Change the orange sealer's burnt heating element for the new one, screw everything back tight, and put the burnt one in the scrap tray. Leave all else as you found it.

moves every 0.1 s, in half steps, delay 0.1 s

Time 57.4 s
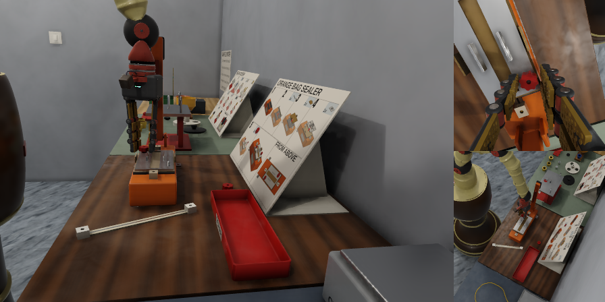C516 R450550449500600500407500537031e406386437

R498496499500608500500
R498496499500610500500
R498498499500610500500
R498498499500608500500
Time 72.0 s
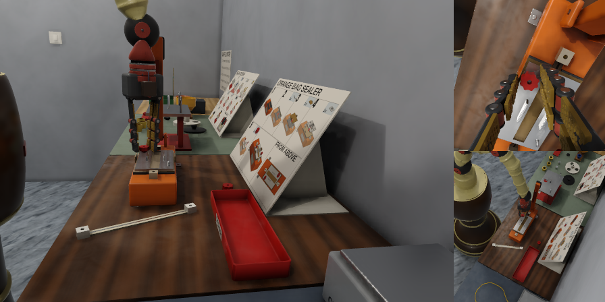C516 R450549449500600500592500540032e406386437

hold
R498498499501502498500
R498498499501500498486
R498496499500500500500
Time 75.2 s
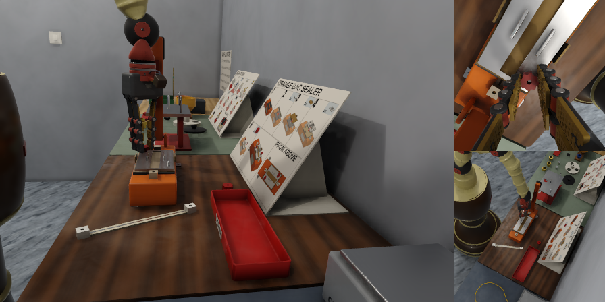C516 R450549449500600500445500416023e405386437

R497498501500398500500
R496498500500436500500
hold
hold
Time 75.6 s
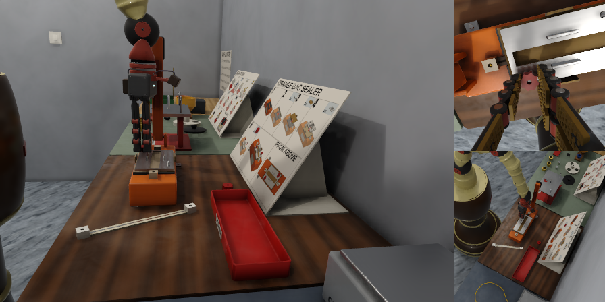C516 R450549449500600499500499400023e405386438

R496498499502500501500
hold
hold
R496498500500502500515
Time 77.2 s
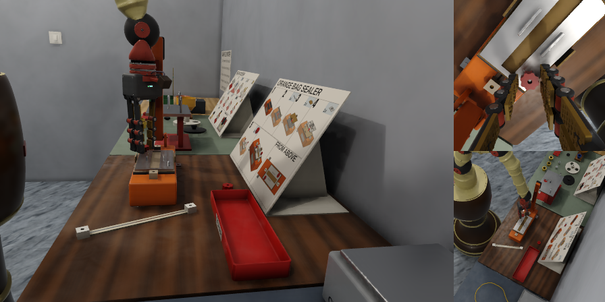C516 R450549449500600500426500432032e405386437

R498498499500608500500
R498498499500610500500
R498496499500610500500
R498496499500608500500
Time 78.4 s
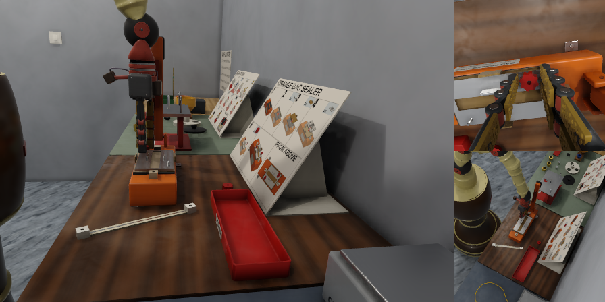C516 R450549449500600500514500599032e405386437

R498496499500608500500
R498498499500610500500
R500498500500610500500
R498498499500602500500
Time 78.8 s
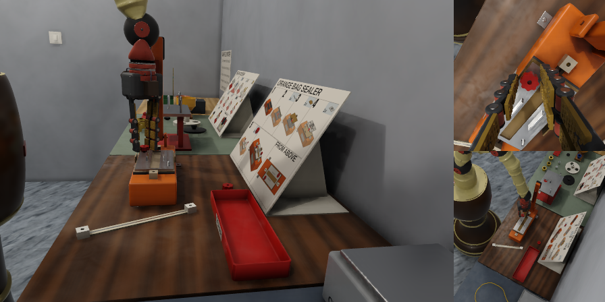C516 R450549449500600500582500557032e405386437

R498496499500562500500
R498496499500522500500
hold
R498498499500500500486
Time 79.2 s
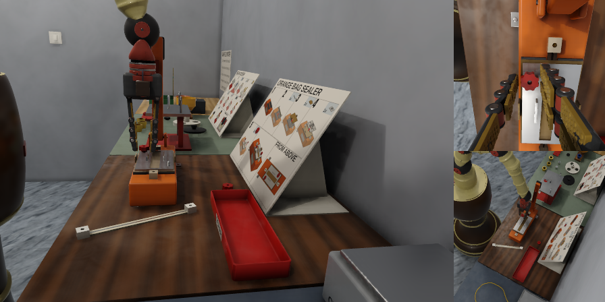C516 R450549449499600500598501522032e405386437

hold
hold
hold
hold
hold
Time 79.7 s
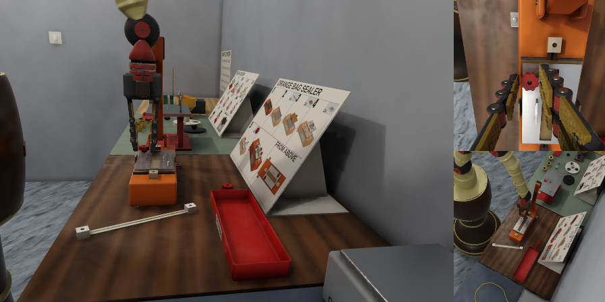C516 R450549449499600500598501522024e405386437

hold
hold
R498496499501492498500
R498496499501454498500
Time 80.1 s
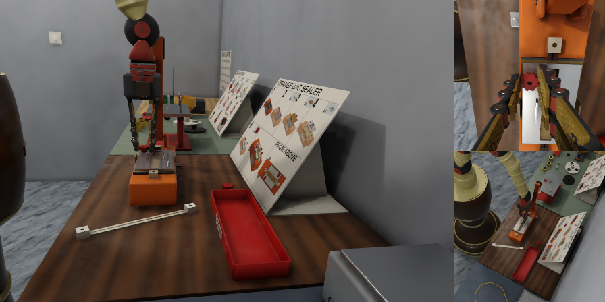C516 R450549449499600500598501522023e405386437

R498496499501414498500
R498496499500394500500
R500496500500392500500
R500496500503392499500
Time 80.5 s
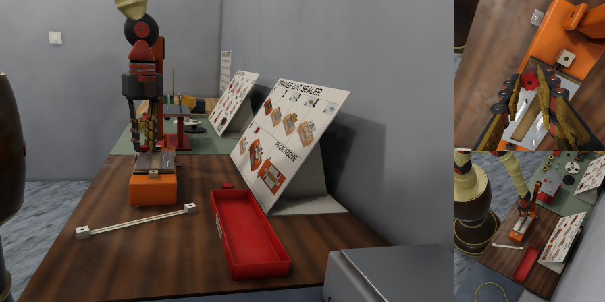C516 R450549449500600500565500576023e405386437

R500496500502392501500
R500496500500390500500
R500496500501390498500
R499496502503392499500
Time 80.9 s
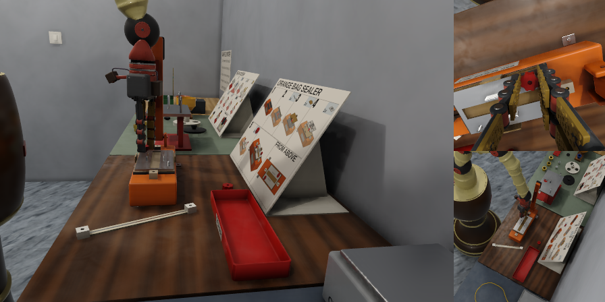C516 R450549449500600500499500600023e405386437

R499496502502392501500
R497496501502392501500
R497496501502392501500
R497496501502390501500
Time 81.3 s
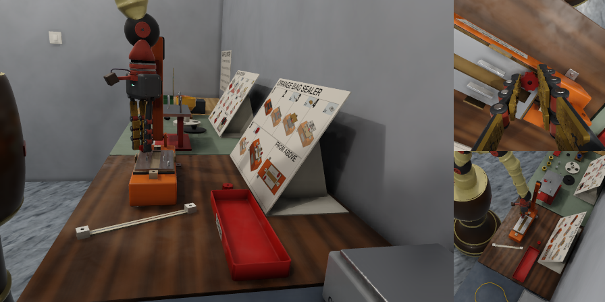C516 R450549449500600500420500560023e405386437

R497496501502390501500
R497496501502392501500
R497496501502392501500
R496496500502392501500
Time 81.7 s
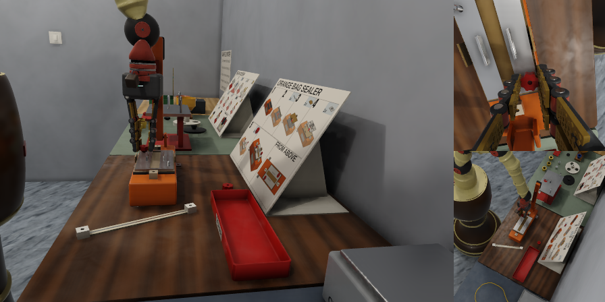C516 R450549449500600500400500493023e405386437

R496496500502392501500
R496496500500390500500
R496496500500390500500
R496496500502392501500
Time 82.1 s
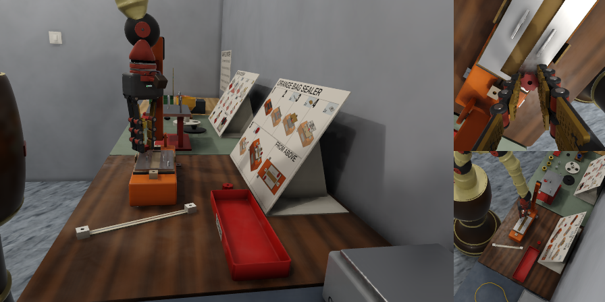C516 R450549449500600500437500422023e405386437

R496496499502398501500
R496496499500436500500
R496496499500478500500
hold
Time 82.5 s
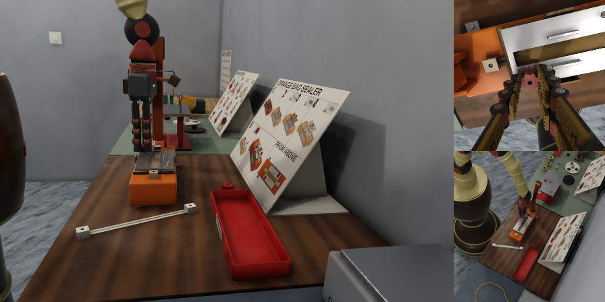C516 R450549449500600500500500400023e405386437

hold
R496496499500500500514
R496496499500500500508
hold
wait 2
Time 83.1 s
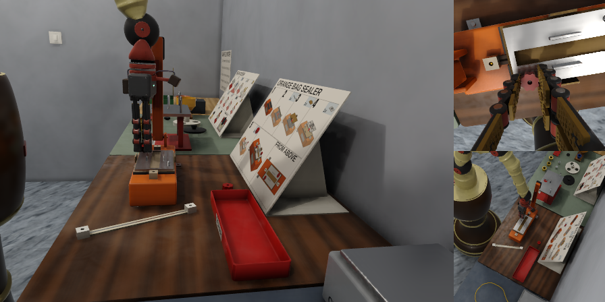C516 R450549449500600500502500400026e405386437

hold
R500498500500508500500
R500498500500546500500
R498496499500586500500
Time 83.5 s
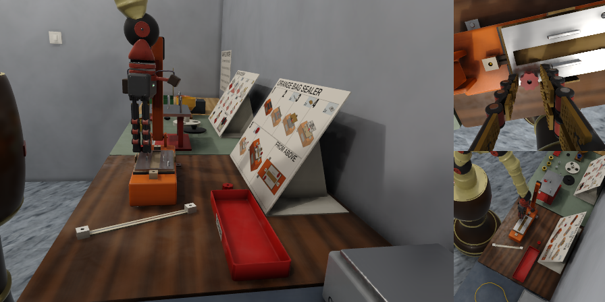C516 R450549449500600500495500400031e405386437

R498496499500606500500
R498498499500608500500
R498498499500608500500
R498496499500608500500
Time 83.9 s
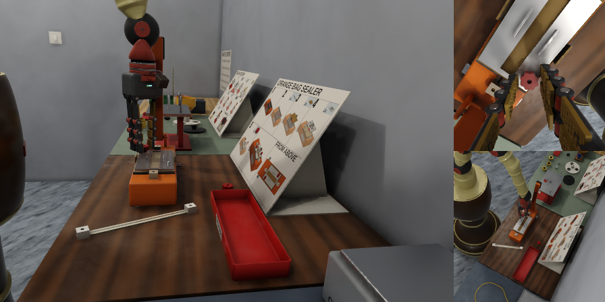C516 R450549449500600500426500432031e405386437

R498496499498610499500
R498498499498610499500
R498498499500608500500
R498496499500608500500
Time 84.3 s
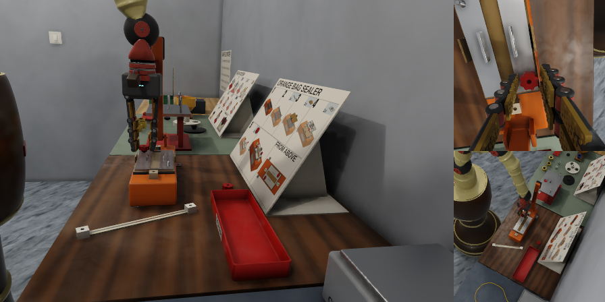C516 R450549449500600500400500508031e405386437

R498496499500608500500
R498498499500608500500
R498498499500610500500
R498496499500610500500
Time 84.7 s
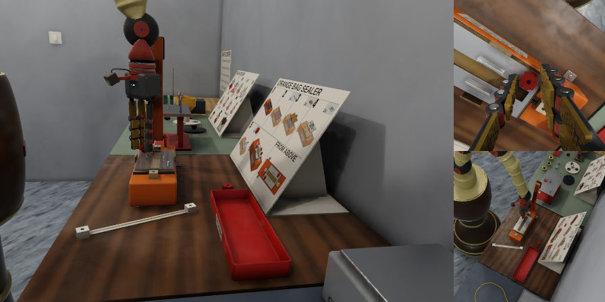C516 R450549449500600500437500578031e405386437

R498496499500608500500
R499498497500608500500
R498498499499608502500
R498496499499608502500
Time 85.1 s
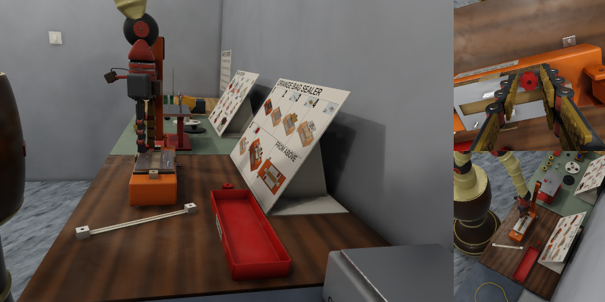C516 R450549449500600500524500597031e405386437

R498496499498608499500
R498498499498610499500
R498498499500610500500
R498496499500602500500
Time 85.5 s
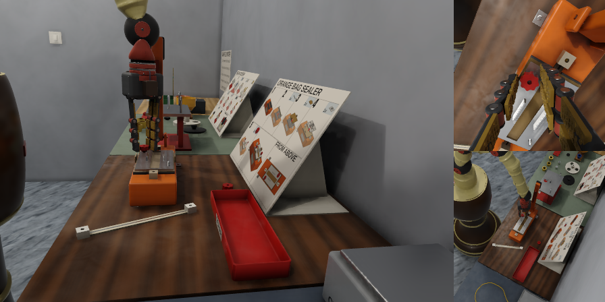C516 R450549449500600500587501548031e405386437

R498496499500564500500
hold
hold
R498498499501500498487
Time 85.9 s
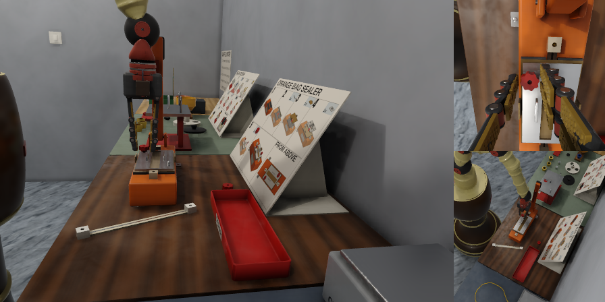C516 R450549449499600500598501522031e405386437

hold
R498496499
hold
hold
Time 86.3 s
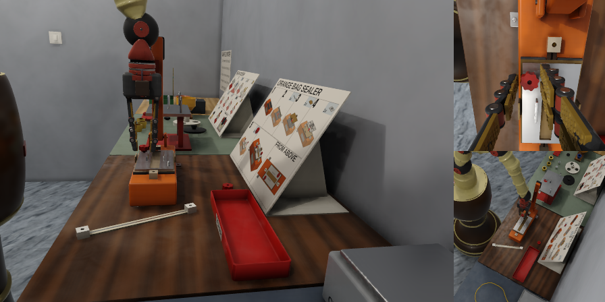C516 R450549449500600500598500522029e405386437

hold
hold
hold
R498498499500492500494
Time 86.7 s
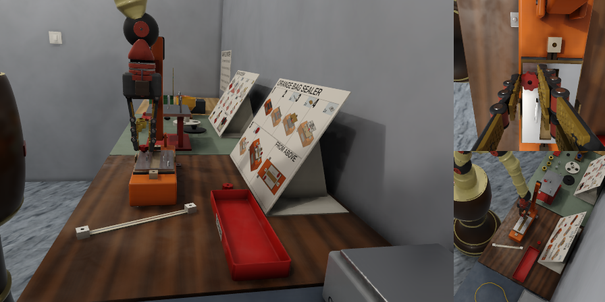C516 R450549449500600500598500522024e405386437

R498498499500454500500
R498498499500414500500
R500498500500394500500
R500498500500392500500
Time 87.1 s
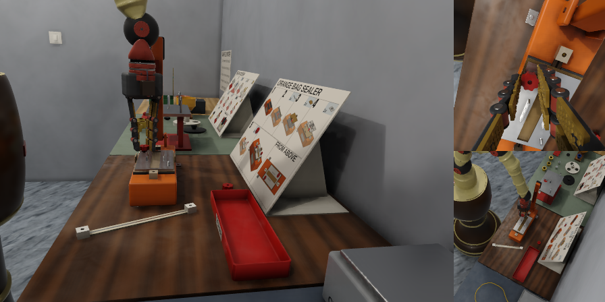C516 R450549449500600500572500569023e405386437

R500498500500392500500
R500498500502392501500
R500498500502390501500
R499498502500390500500
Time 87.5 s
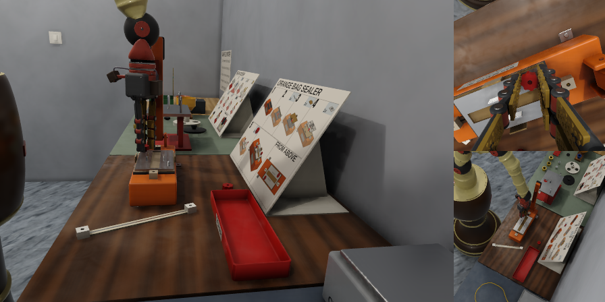C516 R450549449499600500499500600023e405386437

R499498502501392498500
R497498501503392499500
R497498501502390501500
R497498501502390501500
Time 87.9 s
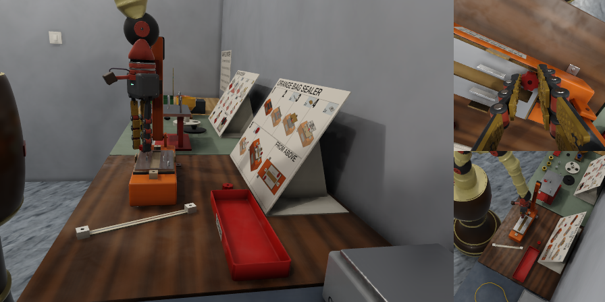C516 R450549449500600500426500568023e405386437

R497498501502392501500
R497498501502392501500
R497498501500392500500
R496498500500392500500
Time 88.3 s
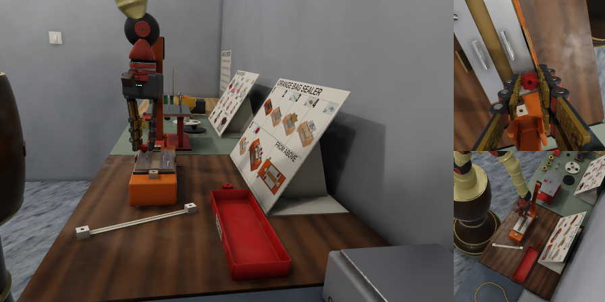C516 R450549449500600500400500493023e405386437

R496498500502390501500
R496496500502390501500
R496496500502392501500
R496494500500392500500
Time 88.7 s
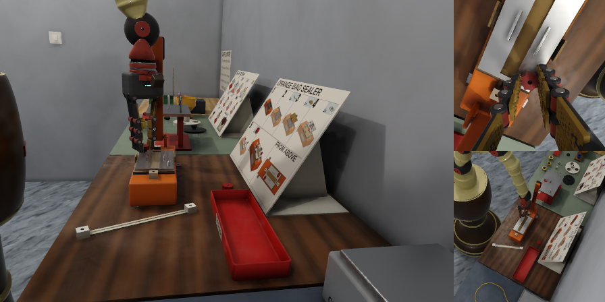C516 R450549449500600500437500422023e405386437

R496492499500390500500
R496492499500398500500
R496496499502438501500
R498496499500478500500
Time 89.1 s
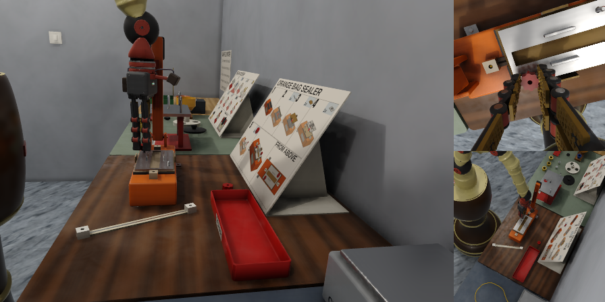C516 R450548449500600500497500400023e404386437

R498496499500496500500
hold
hold
R498484499
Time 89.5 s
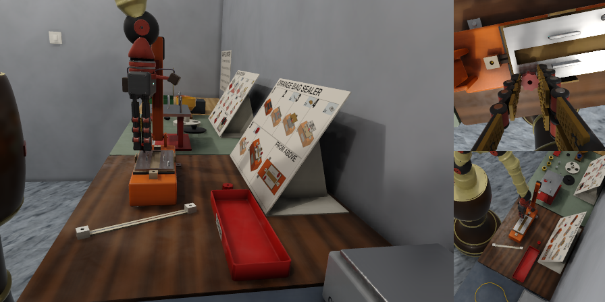C516 R450548449500600500502500400023e404385437

R498470499
R498462499
R498464499
R500478500
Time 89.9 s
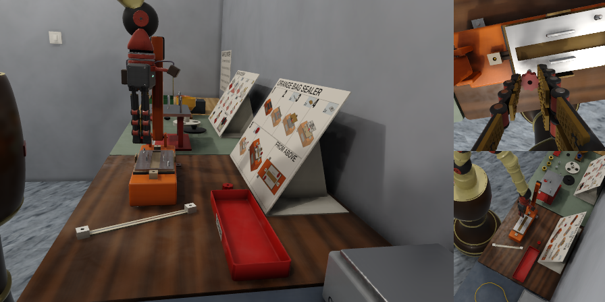C516 R450542449500600500501500400023e400381436

hold
R498498499
hold
R499494497
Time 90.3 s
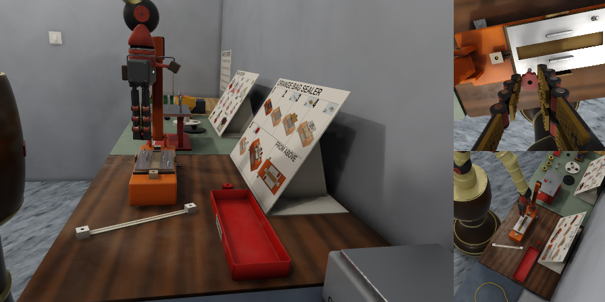C516 R450541449500600500501500400023e400381436

R504484495500504500500
R514472493500508500500
R542474482500522500500
R568482469500536500500
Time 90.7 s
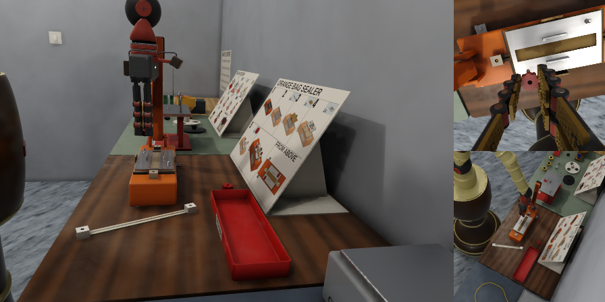C516 R454537447500600500493500400023e399379434

R587492460500544500500
R591496457500546500500
R591498457498548499500
R590500459499548497500
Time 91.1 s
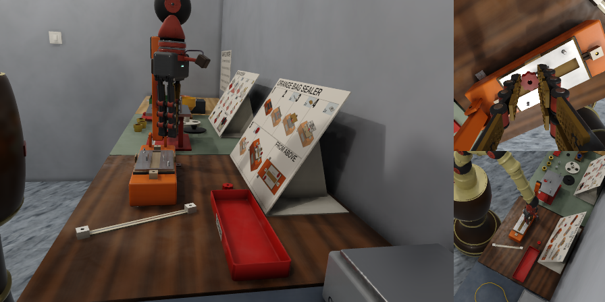C516 R471536440499600501464500407023e407383431

R585512461499546497500
R573532465499540497500
R543562479499524497500
R516586493
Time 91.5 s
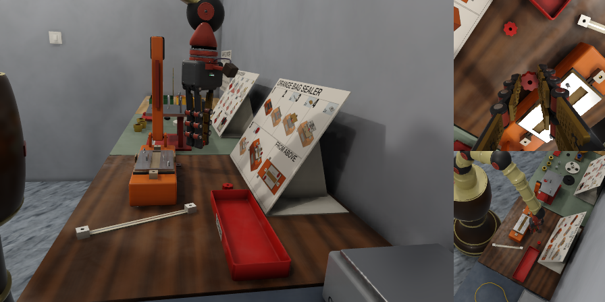C516 R490544432498600501436500423023e421396426

R497592501499502497500
R494582504499500497500
R495560502
R495538502
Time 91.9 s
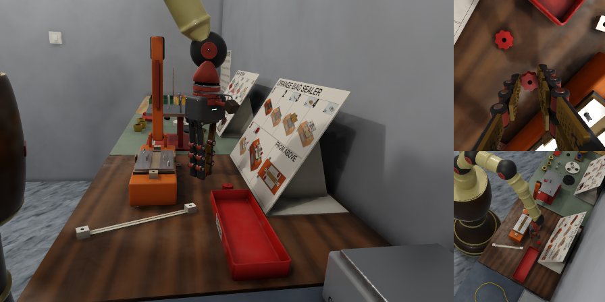C516 R490562432499600500435499424023e428408427

R495524502
R495516502
R497508501
hold
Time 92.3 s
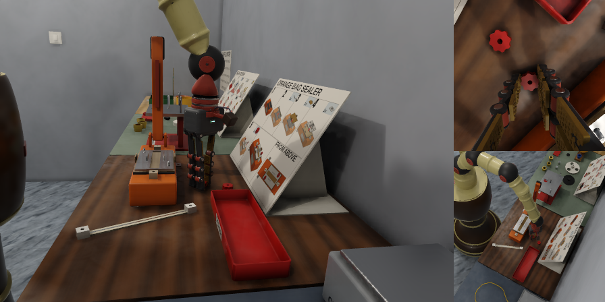C516 R490566432499600500435500424023e430411427

hold
R497498501500500500514
R497498501500500500513
hold
hold
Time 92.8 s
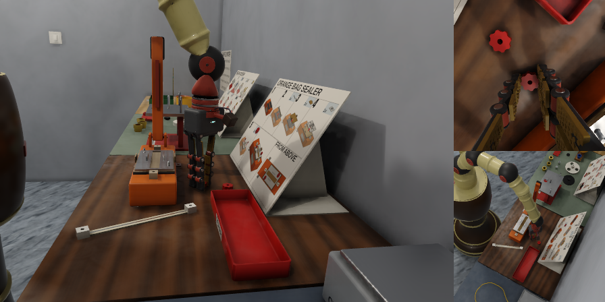C516 R490566432499600500435500424026e430411427

hold
hold
R498492499
R498480499
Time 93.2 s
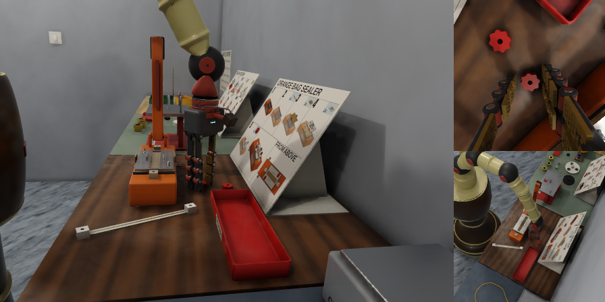C516 R490566432499600500435500424037e430411427

R497460501
R497434501
R493414501500502500521
R477408504500514500500
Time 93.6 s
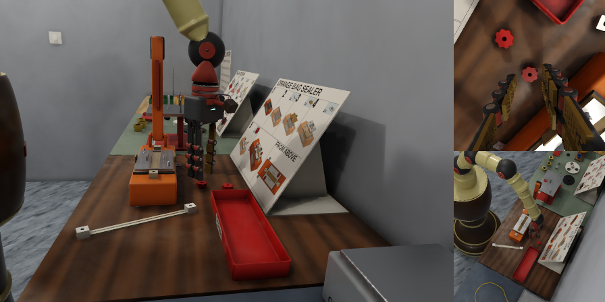C516 R489554432500600500435500424037e425402427

R454416507500530500500
R428442514499550502500
R409466517499562502500
R403482517499566502500
